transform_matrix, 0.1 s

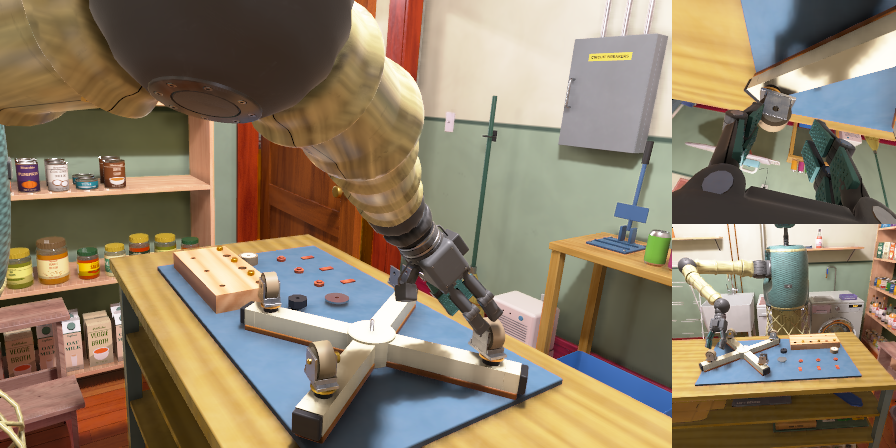R 789 -438 138, 66 -13 -74, 19 98 0, 62. Base. Camera 204 -921 449, 54 81 -25, 84 -54 5
matrix: -0.731 0.189 0.656 0.789 0.138 0.982 -0.129 -0.438 -0.669 -0.004 -0.744 0.138; gripper: 0.062
base: 0.000 0.000 0.000

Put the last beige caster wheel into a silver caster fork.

matrix: -0.797 0.178 0.577 0.785 0.141 0.984 -0.109 -0.390 -0.587 -0.006 -0.810 0.152
